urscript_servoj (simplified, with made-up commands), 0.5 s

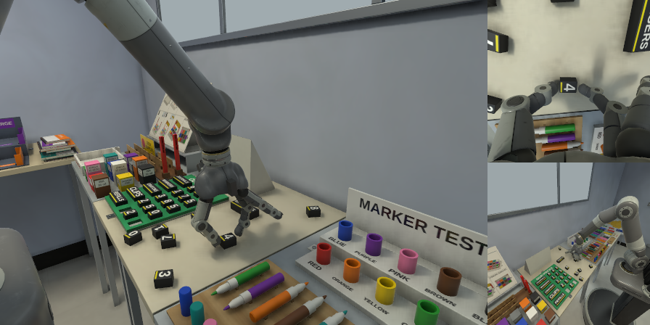R joints -32 25 -31 123 12 38 -11, 522 32 885, 8 -2 -100, 97 -22 8, 37, tips 0 -32 176, 30 124 157, 0 29 178, -30 125 157. Torso joints 729. Base. Camera 152 -437 1253, 64 70 -32, 73 -68 -3
servoj([-0.5613, 0.4369, -0.5448, 2.1404, 0.2017, 0.6665, -0.1930])
rq_move(193)
set_thumb([0.000, -0.032, 0.176])
set_index([0.030, 0.124, 0.157])
set_middle([0.000, 0.029, 0.178])
set_ring([-0.030, 0.125, 0.157])
set_torso([0.729])
set_base([0.000, 0.000, 0.0000])

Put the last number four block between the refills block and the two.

servoj([-0.5631, 0.4338, -0.5452, 2.1414, 0.2000, 0.6661, -0.1907])
rq_move(228)
set_thumb([0.000, -0.026, 0.174])
set_index([0.030, 0.122, 0.160])
set_middle([0.000, 0.020, 0.176])
set_ring([-0.030, 0.122, 0.159])
set_base([0.000, 0.000, -0.0002])
